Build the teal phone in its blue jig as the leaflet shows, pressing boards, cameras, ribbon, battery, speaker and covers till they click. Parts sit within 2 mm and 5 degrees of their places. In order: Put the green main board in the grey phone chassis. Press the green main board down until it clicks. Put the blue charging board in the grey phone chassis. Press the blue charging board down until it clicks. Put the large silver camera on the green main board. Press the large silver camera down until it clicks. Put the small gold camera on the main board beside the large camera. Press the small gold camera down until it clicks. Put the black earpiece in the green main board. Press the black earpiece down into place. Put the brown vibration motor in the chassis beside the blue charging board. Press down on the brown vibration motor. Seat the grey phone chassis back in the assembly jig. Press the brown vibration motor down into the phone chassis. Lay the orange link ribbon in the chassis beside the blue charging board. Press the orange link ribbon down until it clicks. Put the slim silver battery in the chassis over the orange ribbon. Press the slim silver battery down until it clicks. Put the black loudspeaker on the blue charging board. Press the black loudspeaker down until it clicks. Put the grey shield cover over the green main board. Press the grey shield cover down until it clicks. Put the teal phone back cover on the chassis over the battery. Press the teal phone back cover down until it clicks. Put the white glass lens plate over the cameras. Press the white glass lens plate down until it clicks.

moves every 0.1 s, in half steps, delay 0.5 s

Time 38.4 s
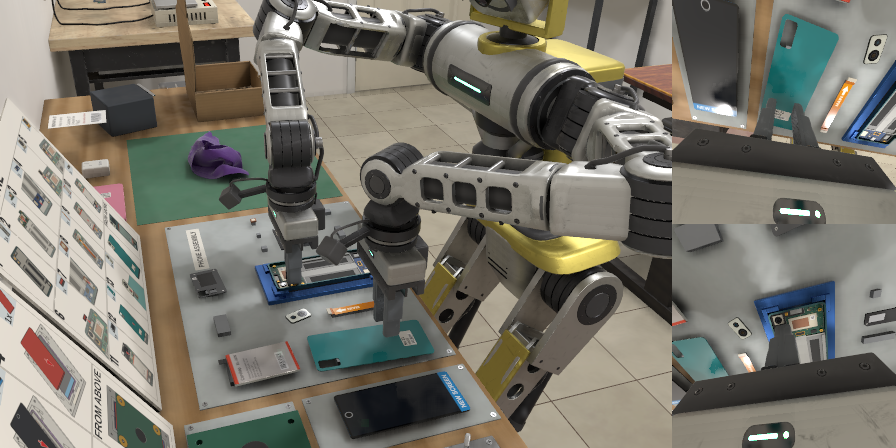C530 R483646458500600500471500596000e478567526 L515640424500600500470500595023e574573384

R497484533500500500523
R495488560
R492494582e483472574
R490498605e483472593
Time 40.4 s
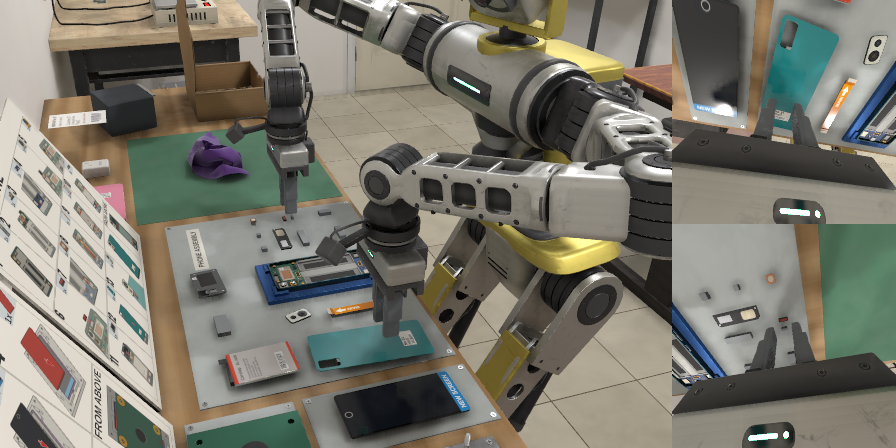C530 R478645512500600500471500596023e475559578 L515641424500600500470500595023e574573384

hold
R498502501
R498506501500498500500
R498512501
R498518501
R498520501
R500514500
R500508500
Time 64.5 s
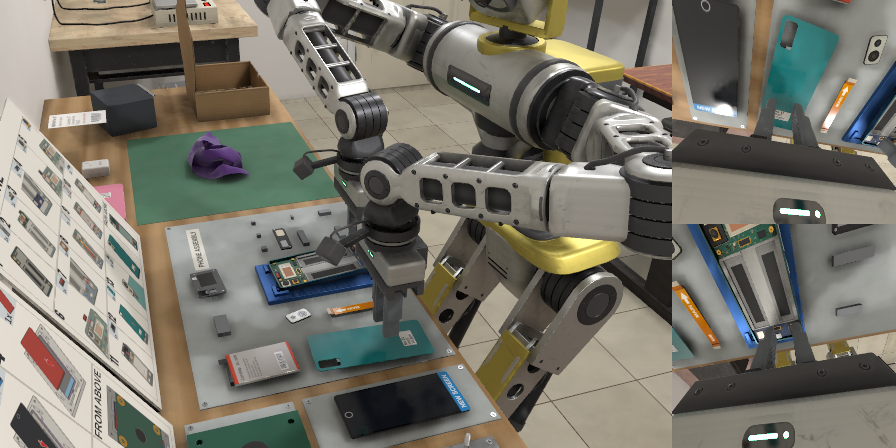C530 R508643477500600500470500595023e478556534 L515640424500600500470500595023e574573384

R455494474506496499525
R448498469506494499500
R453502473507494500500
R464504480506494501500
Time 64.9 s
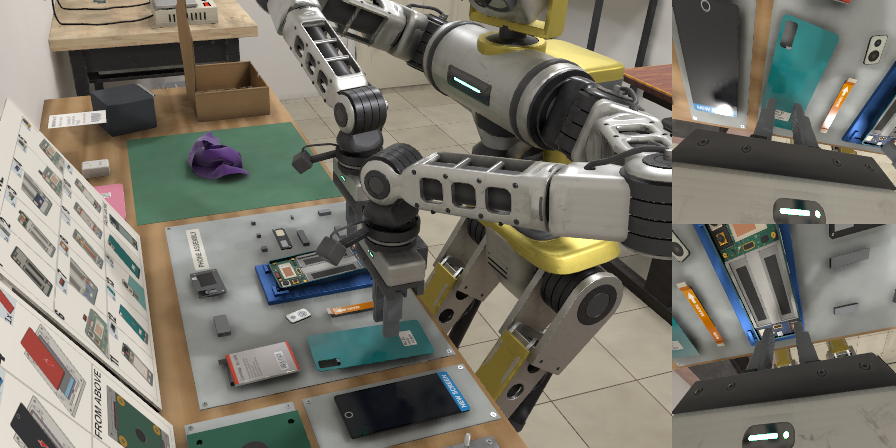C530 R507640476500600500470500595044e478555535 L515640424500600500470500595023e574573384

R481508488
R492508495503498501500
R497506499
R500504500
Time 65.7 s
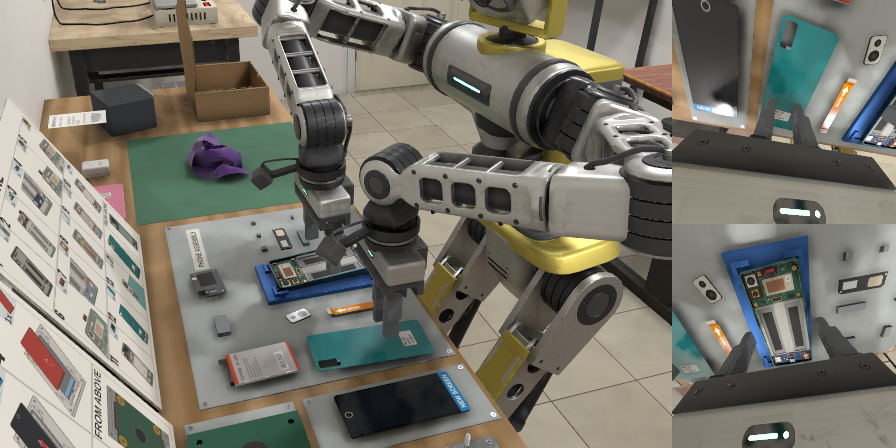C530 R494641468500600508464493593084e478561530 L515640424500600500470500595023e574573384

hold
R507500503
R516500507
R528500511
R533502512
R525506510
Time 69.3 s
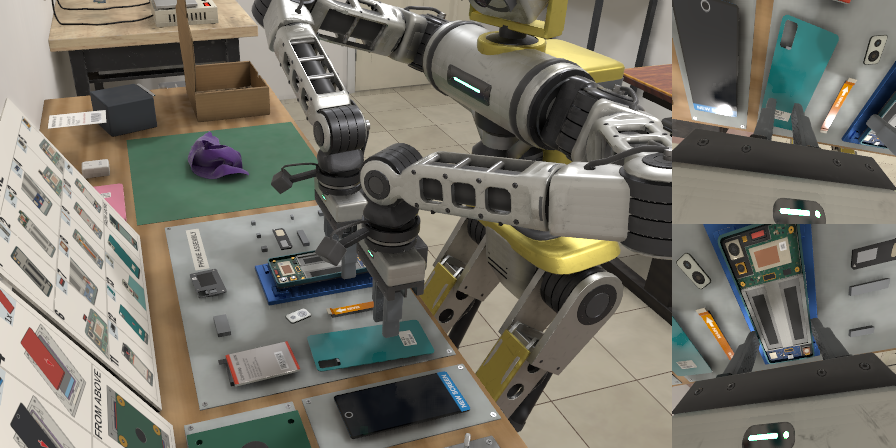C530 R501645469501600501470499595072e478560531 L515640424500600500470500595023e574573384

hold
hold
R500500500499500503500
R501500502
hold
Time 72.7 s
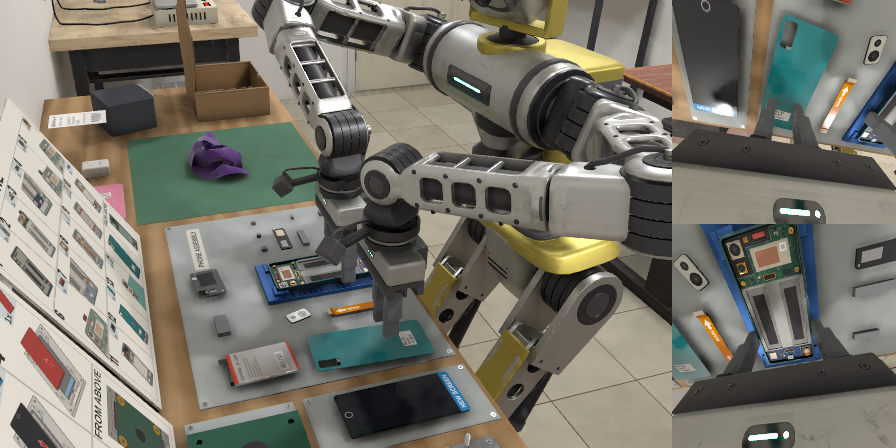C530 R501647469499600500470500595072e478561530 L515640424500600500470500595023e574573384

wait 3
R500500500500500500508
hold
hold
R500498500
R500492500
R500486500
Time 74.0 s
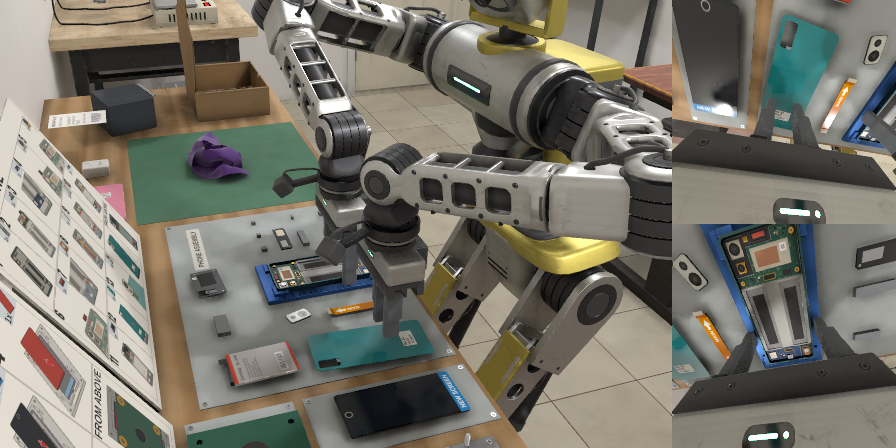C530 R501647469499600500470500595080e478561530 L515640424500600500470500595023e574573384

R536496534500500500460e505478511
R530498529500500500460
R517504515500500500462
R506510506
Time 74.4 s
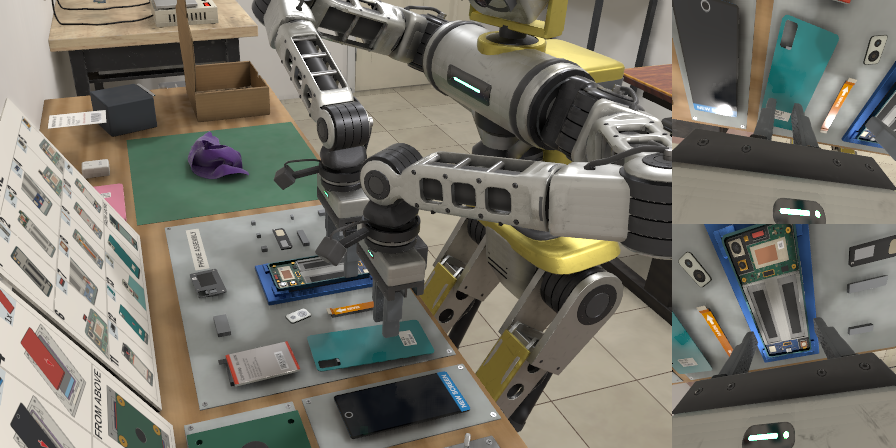C530 R502644470500600500470500595080e478559531 L515640424500600500470500595023e574573384

R501512502
R500508500
R500504500
hold
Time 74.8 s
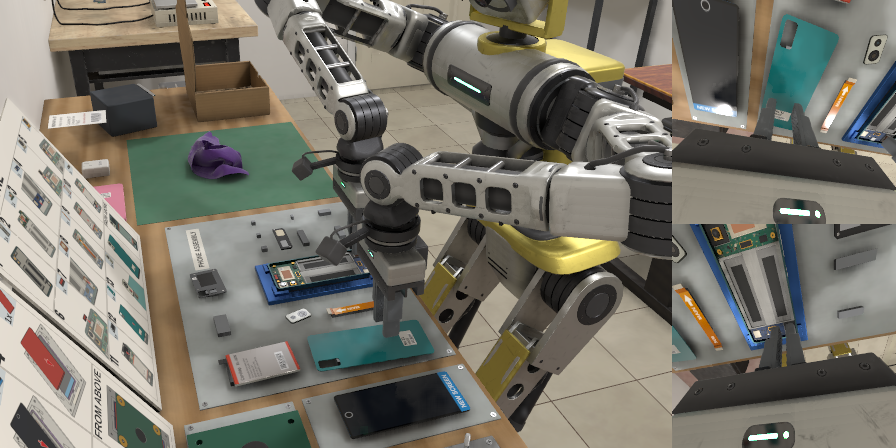C530 R508643476499600500470500595000e478556533 L515640424500600500470500595023e574573384

hold
hold
hold
hold
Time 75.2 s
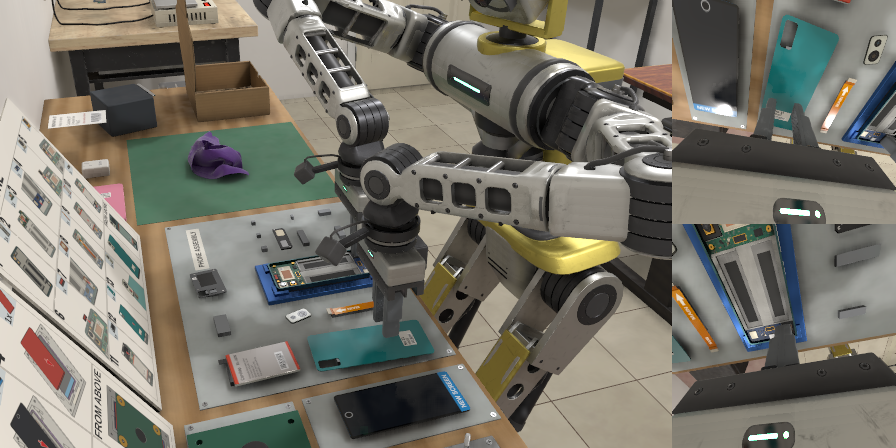C530 R508645476499600500470500595000e478557533 L515640424500600500470500595023e574573384

R500502500
R500504500
R500506500
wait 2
R499504498
hold
R497504499
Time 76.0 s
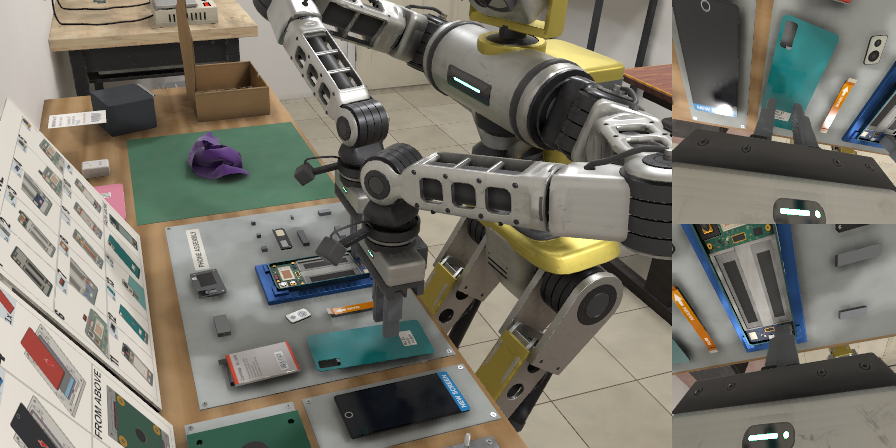C530 R508646477499600500470500595000e478557533 L515640424500600500470500595023e574573384

hold
hold
R496504500
hold
hold
R494504499
R496506500
R496508500
hold
R497508499
R500506500500500500500
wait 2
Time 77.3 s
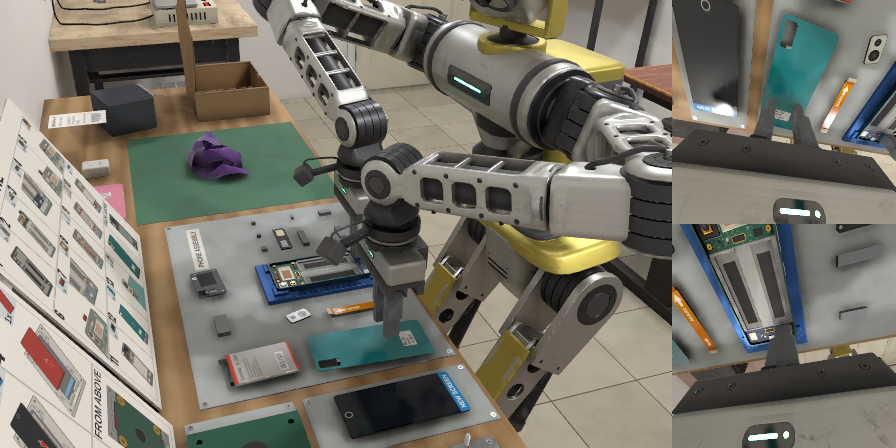C530 R508646476500600500470500595000e478557533 L515640424500600500470500595023e574573384

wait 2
R500496500
R500486500
R498478501 L497500507
R497472502 L495500515
R487458510 L489500535
R477446524500500500540 L483500556
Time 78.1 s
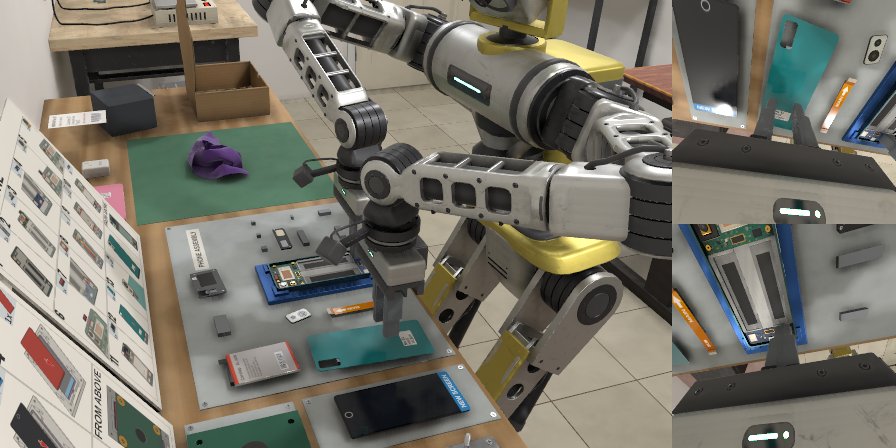C530 R508646476500600500470500595000e478558533 L515640424500600500470500595023e574573384

R458452543500500500540 L479500572
R444470558500500500540e490486582 L478502575
R428486573500502500539e489496596 L480506562
R419496581e489508608 L485508545
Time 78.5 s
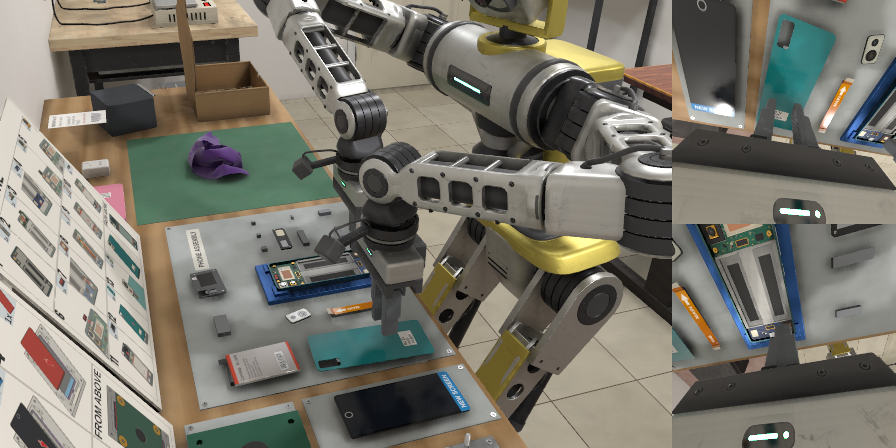C530 R507642477500600500470500595000e478556535 L515640426500600500470500595023e572573384

R415500586e495516609 L493510526
R416500585e502518602 L496512509
R427500576e509518586 L500510500
R439502564e511516566 L500506500
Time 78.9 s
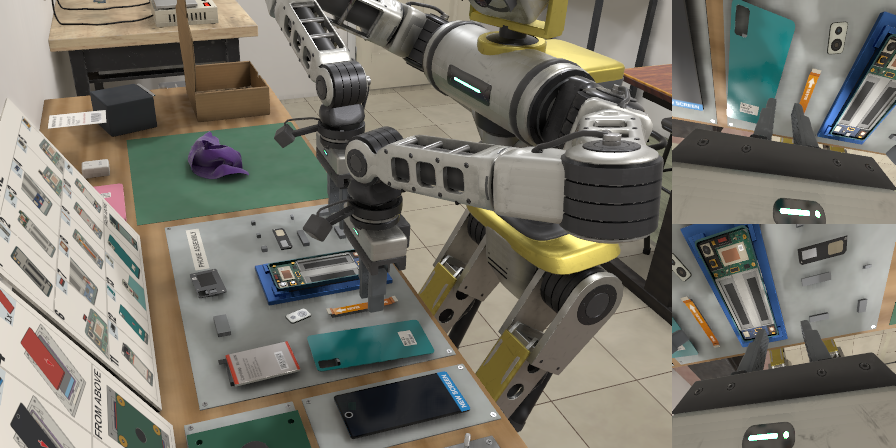C530 R499633485500600500470500595046e476552548 L511641439500600500470500595023e559571388

R456500544
R472500527
R485500514
hold
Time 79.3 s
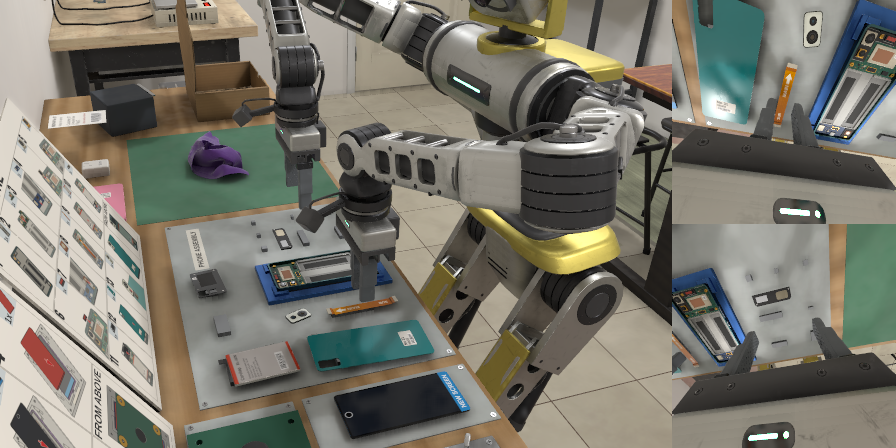C530 R481632503500600499471501596076e475554571 L509643446500600500470500595023e553571391

hold
hold
hold
hold
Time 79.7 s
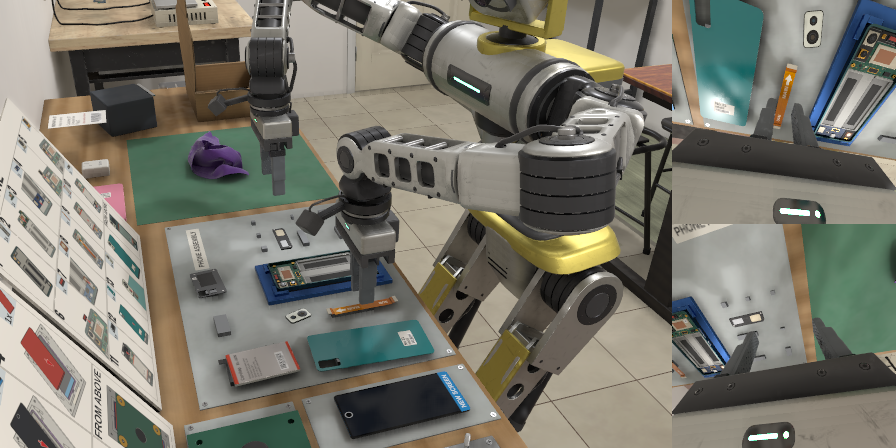C530 R471632513500600500471500596076e477557582 L509643446500600500470500595023e552572391

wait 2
L500502500
L502508499
L501514497
L499518498
L500520500
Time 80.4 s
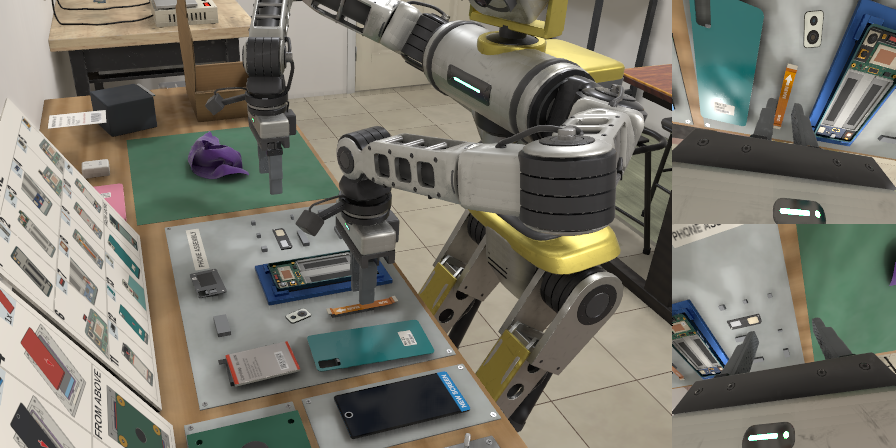C530 R471632514500600500471500596076e477557583 L509643446500600500470500595023e552572391

L501516502
L500510500
hold
hold
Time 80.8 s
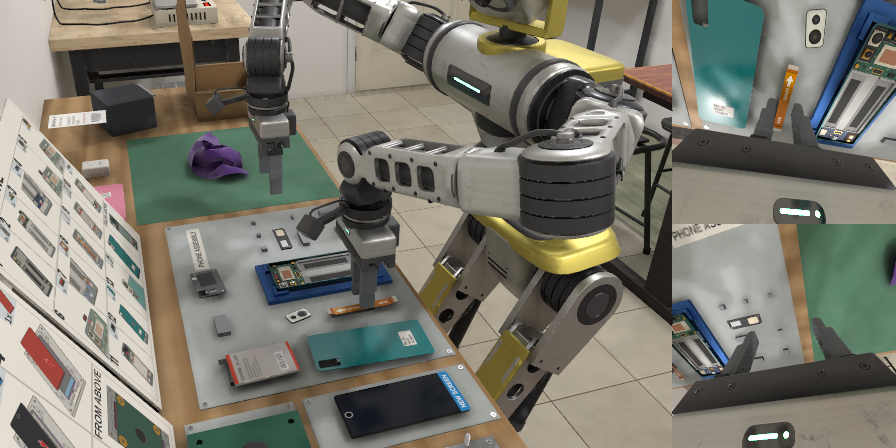C530 R471632514500600500471500596076e477557583 L509645445500600500470500595023e552573391

L500500500500500500488
hold
hold
hold
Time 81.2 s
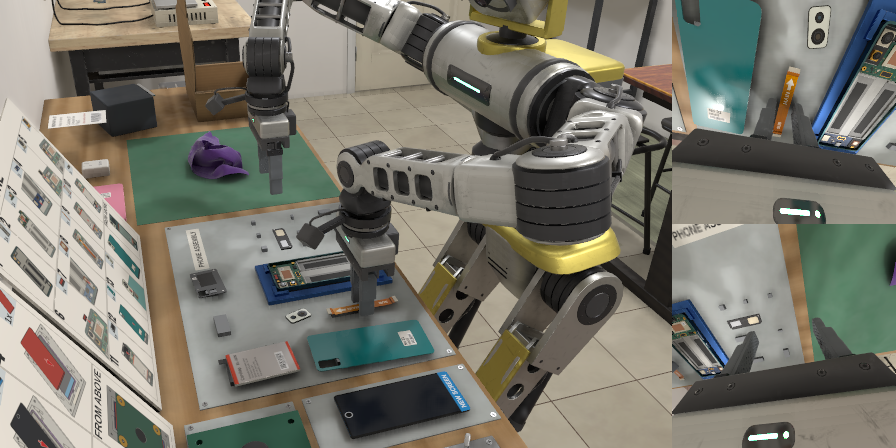C530 R471632514500600500471500596076e477557583 L509648445500600500470500595023e552574391

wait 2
L500490500
L501482502
L497470507
L492464514
L482472532
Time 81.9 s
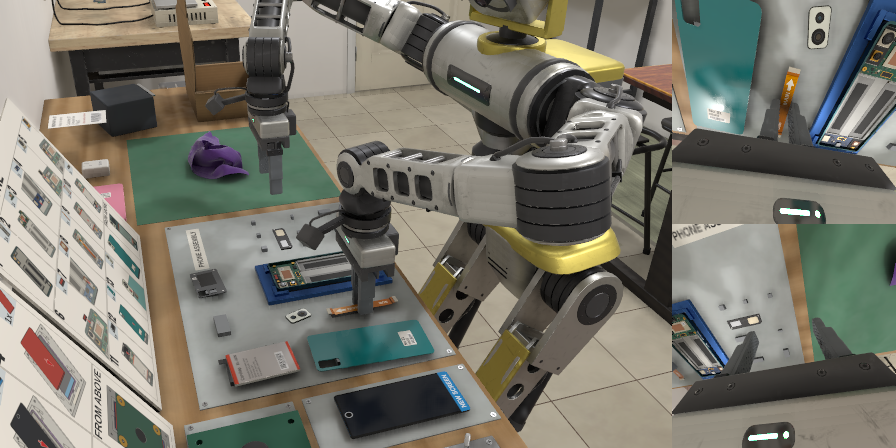C530 R471632514500600500471500596076e477557583 L509648445500600500470500595013e552574391

L472488550e448484534
L463498565
L460500572
L465504569
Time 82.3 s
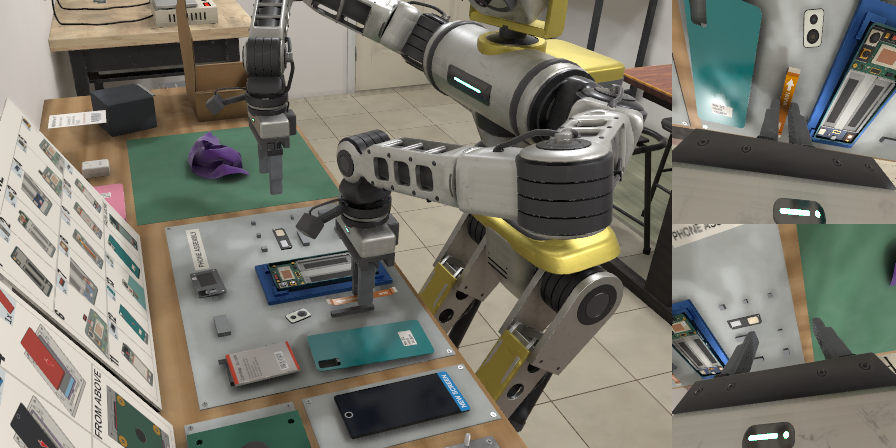C530 R471632514500600500471500596076e477557583 L508644446500600500470500595013e552573391

L473508555
L482512532
L491512515
L498510504
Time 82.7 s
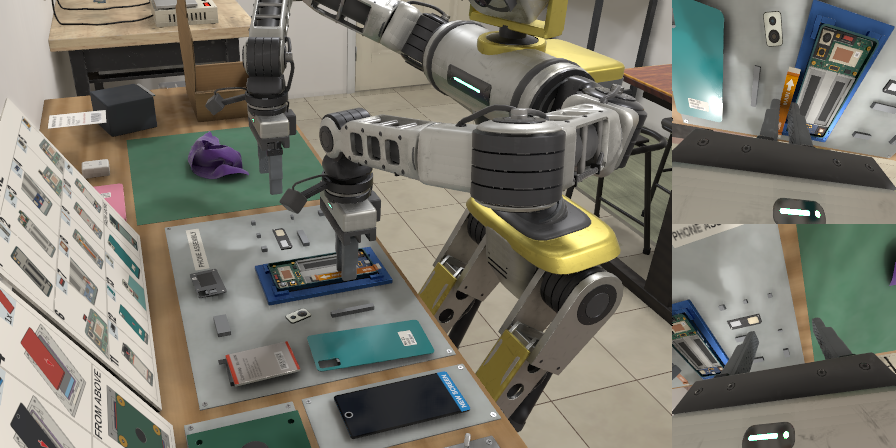C530 R471632514500600500471500596076e477557583 L502641458500600500470500595013e542570398

L500506500
hold
hold
hold
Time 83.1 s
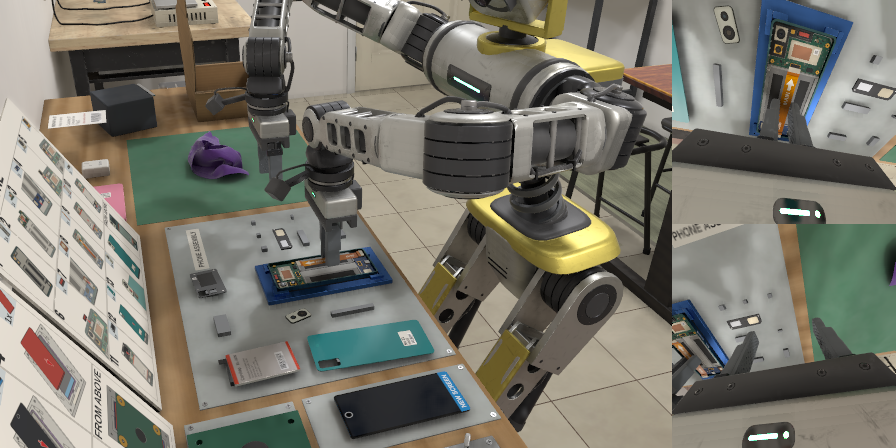C530 R471632514500600500471500596076e477557583 L497643468501600500470500595013e532571407

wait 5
L500502500
L500504500
L500508500
L500510500
L500512500
L500510500
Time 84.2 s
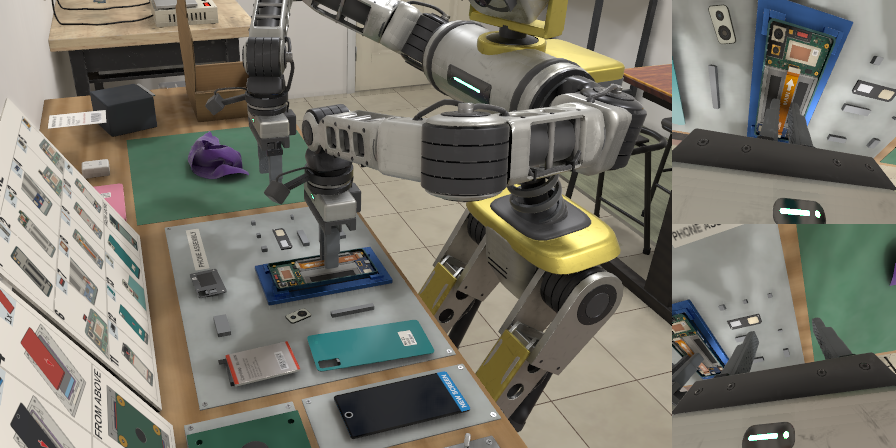C530 R471632514500600500471500596076e477557583 L497644468500600500470500595013e531572407

hold
L498502501
L498500501500500500504
L500500500
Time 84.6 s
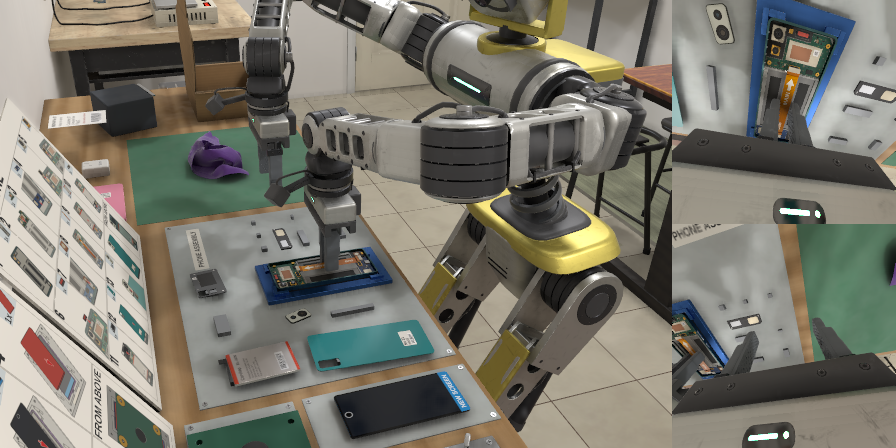C530 R471632514500600500471500596076e477557583 L497645468500600500470500595013e531572407

hold
hold
hold
L500498500
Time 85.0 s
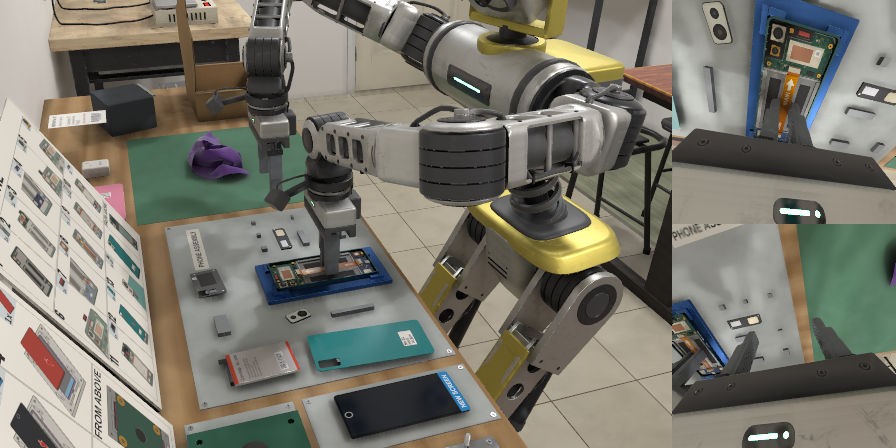C530 R471632514500600500471500596076e477557583 L497647468500600500470500595013e531573407

L500494500
L500494500
L500496500
L500498500
hold
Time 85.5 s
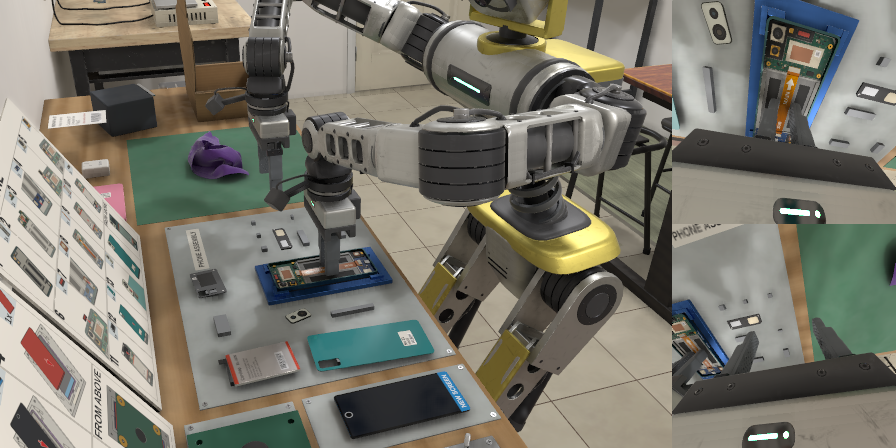C530 R471632514500600500471500596076e477557583 L497647468500600500470500595017e531573407

hold
L500500500500500500483
hold
hold
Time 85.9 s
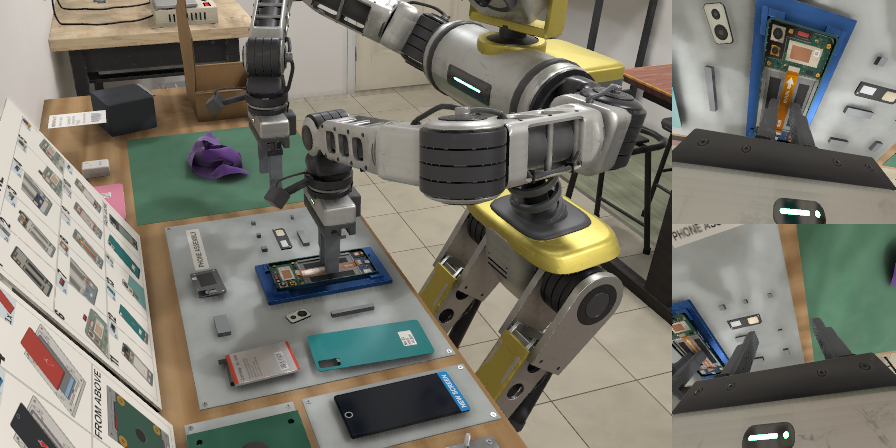C530 R471632514500600500471500596076e477557583 L497646468500600500470500595017e531573407

hold
L500502500
L500506500
L500508500
L500510500
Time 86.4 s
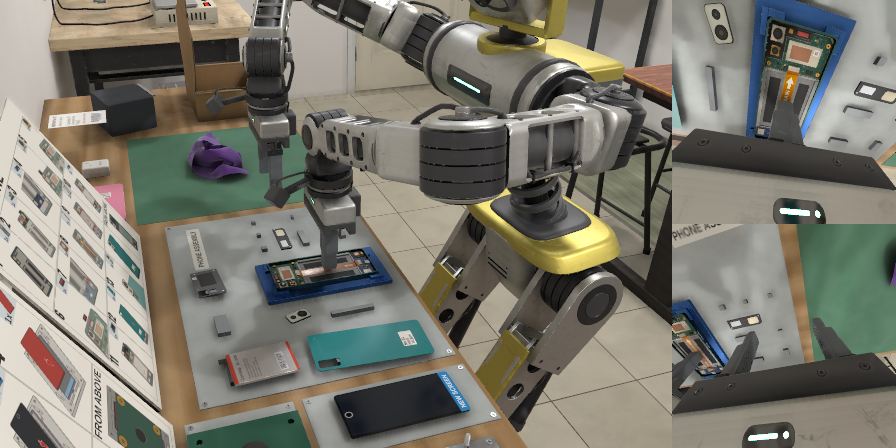C530 R471632514500600500471500596076e477557583 L497646468500600500470500595000e531573407

L500510500
L500512500
L500514500500500500500
hold
hold
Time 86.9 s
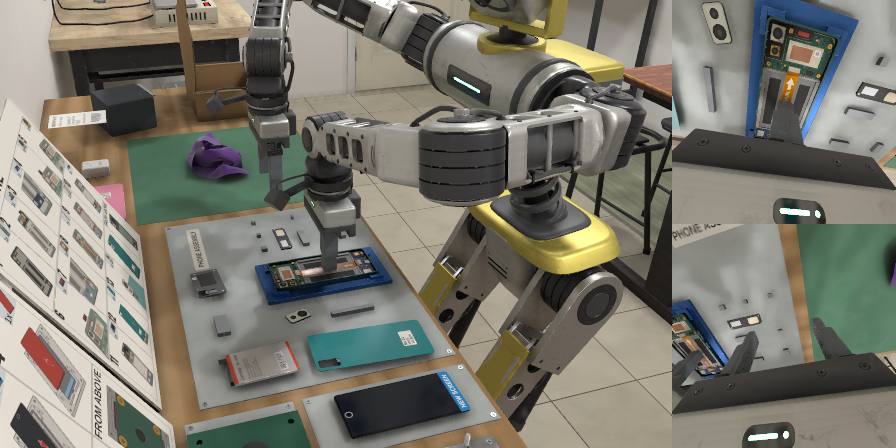C530 R471632514500600500471500596076e477557583 L497647468500600500470500595000e531573407

hold
L500498500
L500484500e503484501
L500478500500498500500
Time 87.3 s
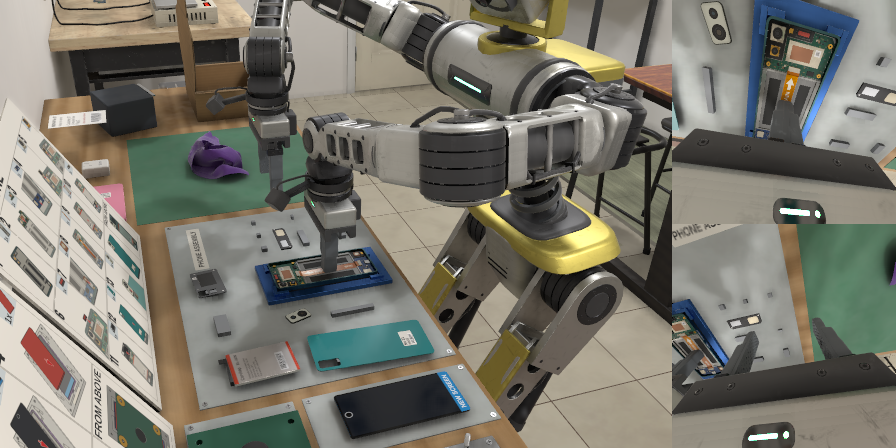C530 R471632514500600500471500596076e477557583 L497647468500600500470500595000e531573407

L499482498500494500500
L495484489500482500500
L490484476500470500540
L482488457500458500540
L476494439500448500540
L468498419500438500540
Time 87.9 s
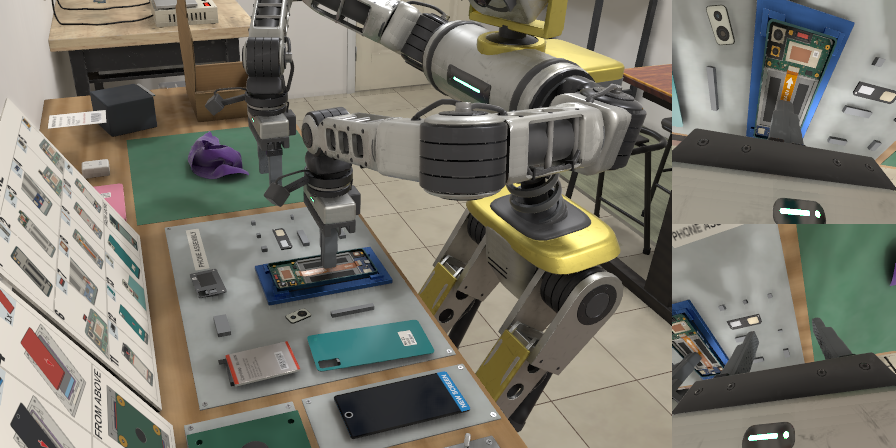C530 R471632514500600500471500596076e477557583 L496645468500600500469500595000e531571407

L462500406500432500540
L458500394500430500514
L456500391500428500500e528504478
L457502393500426500500e519502486
